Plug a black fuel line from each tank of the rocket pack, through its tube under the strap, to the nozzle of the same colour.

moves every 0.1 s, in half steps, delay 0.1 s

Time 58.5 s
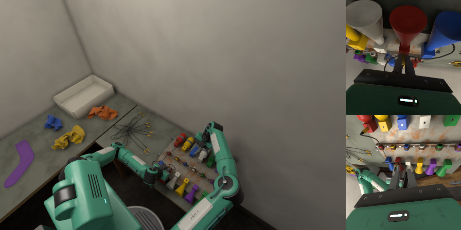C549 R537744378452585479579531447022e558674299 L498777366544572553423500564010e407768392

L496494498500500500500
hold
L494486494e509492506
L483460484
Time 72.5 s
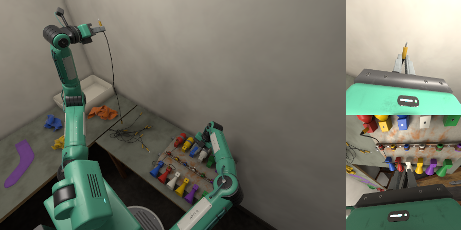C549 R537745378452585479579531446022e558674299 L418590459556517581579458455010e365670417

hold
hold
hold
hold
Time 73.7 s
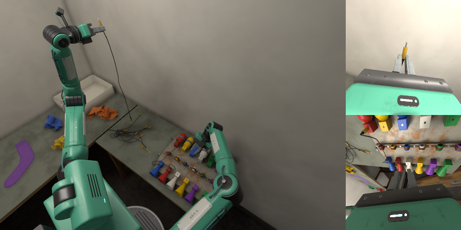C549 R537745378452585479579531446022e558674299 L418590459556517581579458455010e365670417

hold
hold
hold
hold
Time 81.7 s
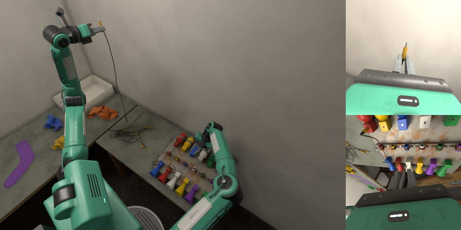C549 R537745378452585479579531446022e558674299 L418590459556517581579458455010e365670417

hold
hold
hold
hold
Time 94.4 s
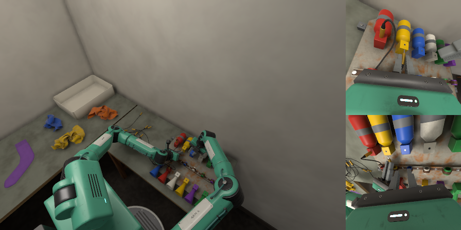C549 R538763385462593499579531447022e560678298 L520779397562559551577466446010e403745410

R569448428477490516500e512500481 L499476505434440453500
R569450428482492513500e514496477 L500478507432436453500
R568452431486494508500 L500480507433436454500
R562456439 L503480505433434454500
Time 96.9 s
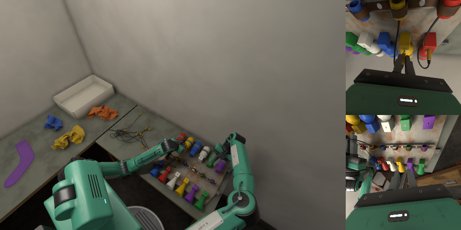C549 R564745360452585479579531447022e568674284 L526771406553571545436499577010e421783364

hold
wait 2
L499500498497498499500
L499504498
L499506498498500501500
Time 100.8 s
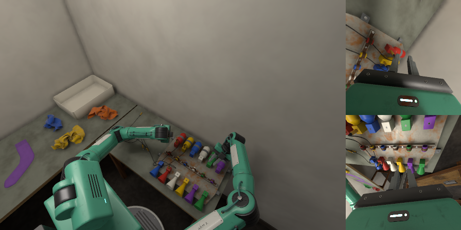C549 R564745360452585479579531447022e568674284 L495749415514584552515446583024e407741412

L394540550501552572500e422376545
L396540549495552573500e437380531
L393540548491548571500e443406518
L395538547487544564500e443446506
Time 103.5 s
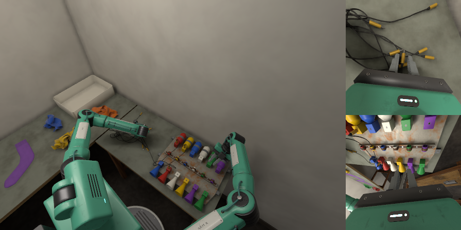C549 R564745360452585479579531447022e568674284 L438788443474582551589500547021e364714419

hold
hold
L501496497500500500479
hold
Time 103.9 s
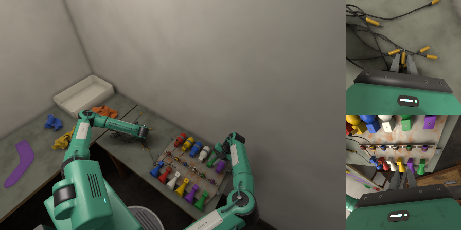C549 R564745361452585479579531447022e568674284 L438791443474582550589500546011e364715418

hold
hold
hold
hold
L503464493e500482504
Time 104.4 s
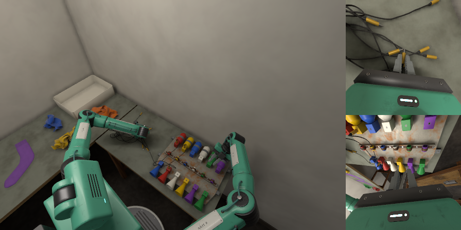C549 R564745361452585479579531447022e568674284 L438790443474582550589500546010e364715419

L510428485501500497500
L526404466502494487500
L541400445503488477500
L555404429504480467500
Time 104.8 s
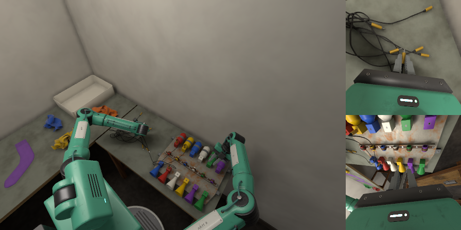C549 R564745361452585479579531447022e568674284 L440778440477583550588497547010e363710419

L564414420501474460500
L568420415498472454500e534488510
L568420412497472453500
L568420412495472454500
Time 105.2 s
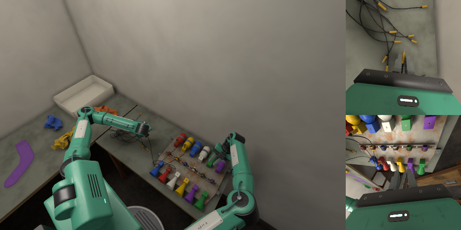C549 R564745361452585479579531447022e568674284 L453760424492587549575473561010e368708421

L568420412492472456500
L569422414489472455500
L572426410488472456500e573490509
L580438408486472457500e589472507
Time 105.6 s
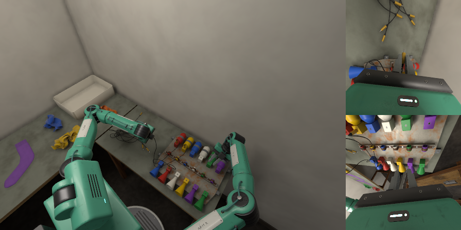C549 R564745360452585479579531447022e568674284 L468743406512588545548455576010e380707423

L589452407483472456500e597482502
L595472405480472456500e604510494
L599486405479472457500e607528487
L600496407477474458500
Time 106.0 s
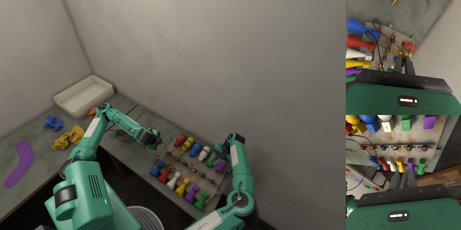C549 R564745360452585479579531447022e568674284 L487733387531586540516454588010e400704423

L600500407475474459500
L601502408473476460500
L600506410472476461500
L592524412470478462500
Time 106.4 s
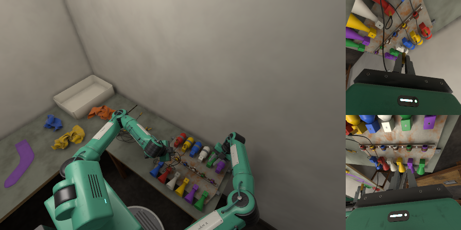C549 R564745360452585479579531447022e568674284 L508733368549581533486470594010e423713417

L579550417471478464500e555578453
L555584436476484472500e522588459
L527608456484490482500e490602464
L509622469491496489500e473602467
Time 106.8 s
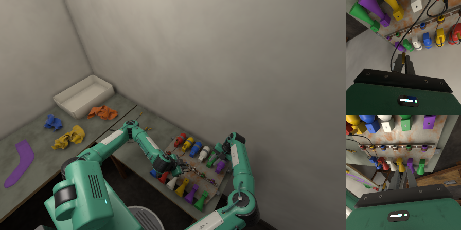C549 R564745360452585479579531447022e568674284 L526743351563573526467495594010e436728407

L501620478e472578473
L499598487500500500500
L498568492
L496534498
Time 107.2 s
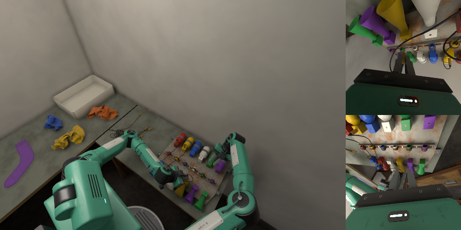C549 R564745360452585479579531447022e568674284 L527767346566571524465500594010e432745401

L497510499
hold
hold
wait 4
L497498499
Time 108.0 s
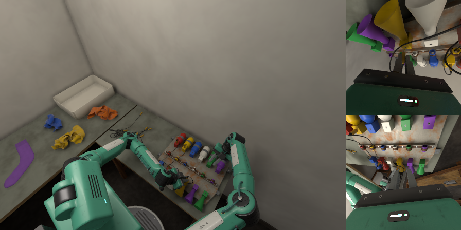C549 R564745360452585479579531447022e568674284 L527772346566572524465500594010e430747400

L496498500
hold
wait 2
L498500501501500497500
L498504504502500496500
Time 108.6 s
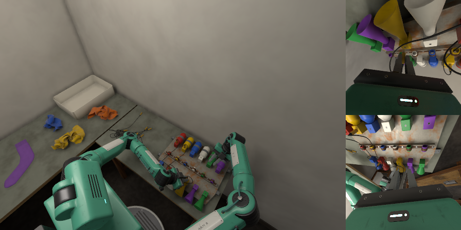C549 R564745360452585479579531447022e568674284 L527772346566571524465500594010e430747400

L497506502
L497506499
L497508499
L498512501
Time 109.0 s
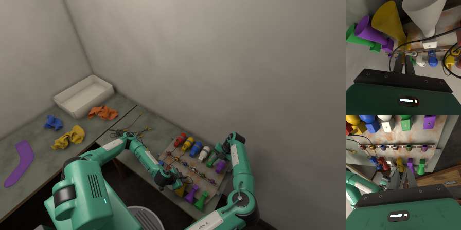C549 R564745360452585479579531447022e568674284 L527773346567570525465499594010e429748400

L498516501
L497522502
L496524500
L496528500e496504500
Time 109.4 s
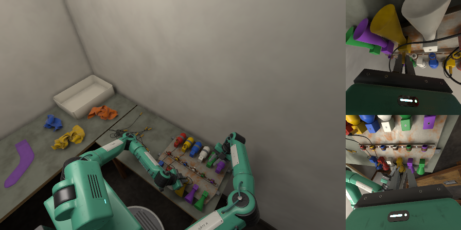C549 R564745360452585479579531447022e568674284 L527776346567569525466500594010e428750400

L497524502e498502501
hold
hold
R500498500
hold
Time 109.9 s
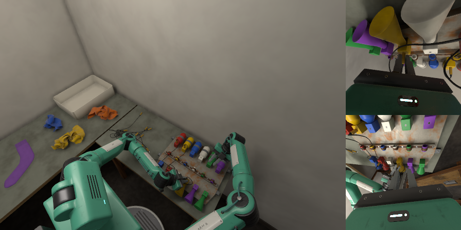C549 R564745360452585479579531447022e568674284 L527777346569568525466500594010e427750400

L496514500
L497510502
L497502502
L496496500
hold
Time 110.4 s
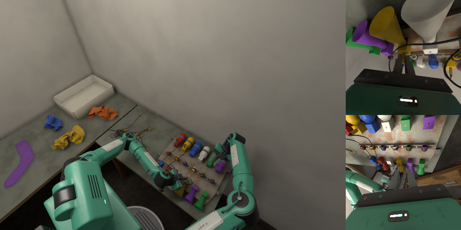C549 R564745360452585479579531447022e568674284 L527777346568569525466500594010e428750400

hold
hold
L496494500500500500514
hold
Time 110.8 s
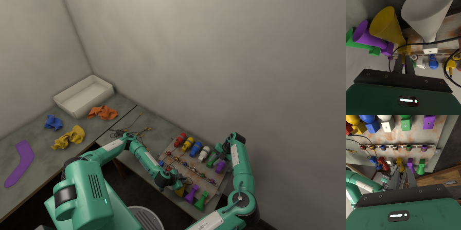C549 R564745360452585479579531447022e568674284 L527777346567570525466500594010e428750400

hold
hold
L489486497
L473462493
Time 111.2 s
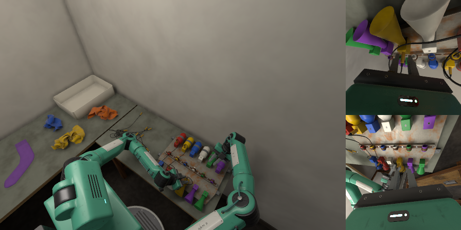C549 R564745360452585479579531447022e568674284 L527776346567570525466500594024e428749400

L457430491509508506500e506460522
L452404494520524518500e522420536
L455388504529540529500e529388543
L462384514533550536500
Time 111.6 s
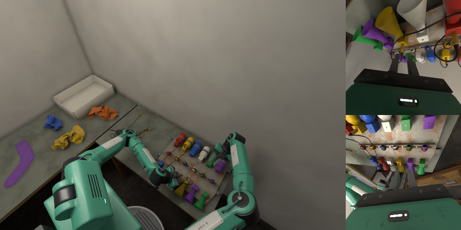C549 R564745360452585479579531447022e568674284 L519763345565572524473492596024e430741404

L459392532535558539500
L447412555533560539500
L436442580530560538500
L432474597528562535500
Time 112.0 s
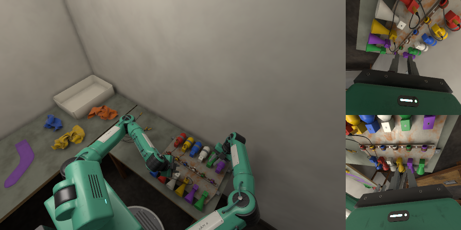C549 R564745360452585479579531447022e568674284 L511742352553583520517467593024e429716414

L432496604525564534500
L431506607522564533500
L430510605520566533500
L428514602516568530500
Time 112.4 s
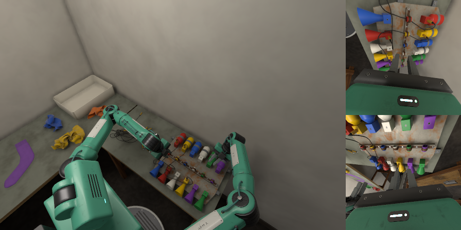C549 R564745360452585479579531447022e568674284 L496739373538591514564463567024e404705422

L427518600515568528500
L426526598515568528500
L424536595510570529500
L424542590508572528500e432498492
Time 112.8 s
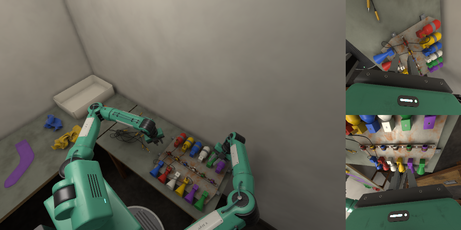C549 R564745360452585479579531447022e568674284 L481744395524597508594475523024e382703423

L423544589504574526500e438498491
L422544587501572525500e447504490
L422544587501564521500e453506488
L424544588499548514500e455506487
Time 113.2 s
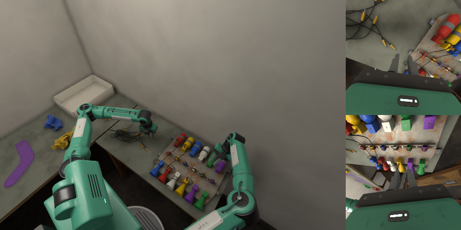C549 R564745360452585479579531447022e568674284 L464753414507600502596493471024e368703421

L427544588499530510500e452504487
L427546588
L438550587
L451564586
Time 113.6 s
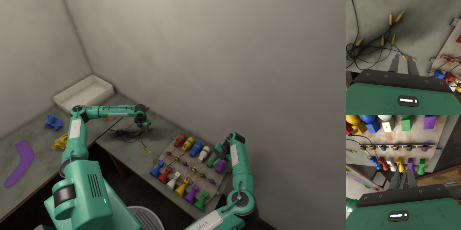C549 R564745361452585479579531447022e568674284 L448763434500600499586500449024e357704418

L475578578
L500590566
L517584548
L520564533
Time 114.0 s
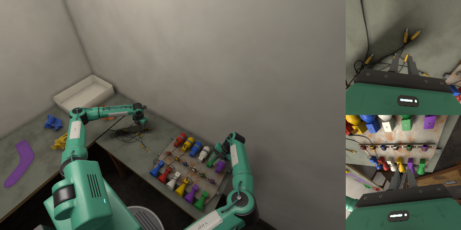C549 R564745361452585479579531447022e568674284 L442780451500600499586500449024e357708417

L515538517e533512508
hold
L503500498
hold
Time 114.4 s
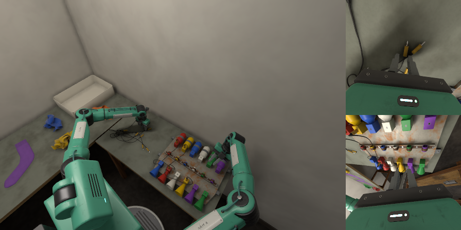C549 R564745361452585479579531447022e568674284 L444789456500600500586500449024e362711419

hold
hold
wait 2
L504496495
hold
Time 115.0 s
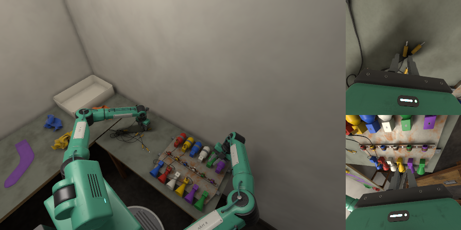C549 R564745361452585479579531447022e568674284 L445789455500600500586500449024e362711419

L502496496
hold
hold
L506500510500500500495
L514504524500498500500
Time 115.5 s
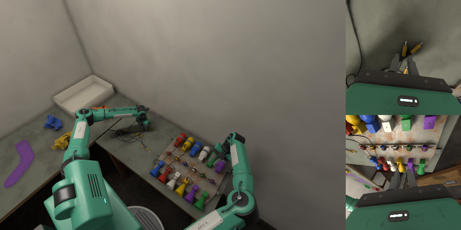C549 R564745361452585479579531447022e568674284 L445789455500600500586500449024e362711419

L517512527
L512518521500498500500
L499514498
L487508475
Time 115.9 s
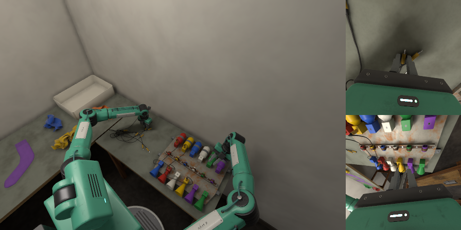C549 R564745361452585479579531447022e568674284 L448792461500600499587500450019e368713420

L482502466
L483500468
L489498478
hold
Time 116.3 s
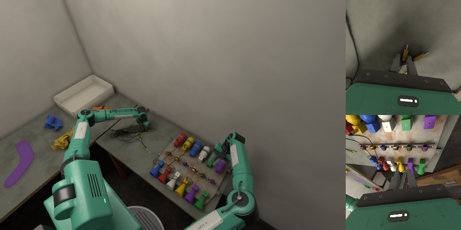C549 R564745360452585479579531447022e568674284 L445793455500600500587500451019e363713418

hold
hold
hold
hold
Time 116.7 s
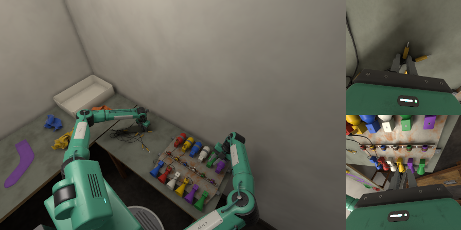C549 R564745361452585479579531447022e568674284 L445794454500600500587500451019e362713418

hold
hold
L501500497500500500481
hold
